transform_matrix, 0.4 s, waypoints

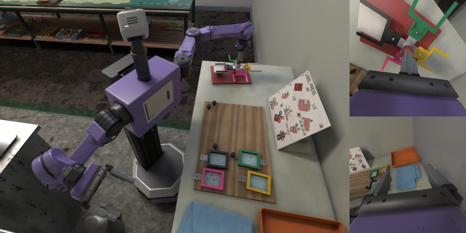R 400 -414 431, 87 34 -36, 37 -93 3, 94. L 177 751 151, 1 -1 -100, 53 85 0, 0. Base. Camera 645 -428 986, -45 45 -77, 76 65 -5
right matrix: 0.326 0.372 0.869 0.400 0.162 -0.928 0.336 -0.414 0.931 0.031 -0.363 0.431; gripper: 0.094
left matrix: -0.849 0.529 0.006 0.177 0.529 0.849 -0.006 0.751 -0.008 -0.002 -1.000 0.151; gripper: 0.000
base: 0.000 0.000 0.000

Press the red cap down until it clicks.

left matrix: -0.848 0.529 0.006 0.177 0.529 0.849 -0.005 0.751 -0.008 -0.001 -1.000 0.144
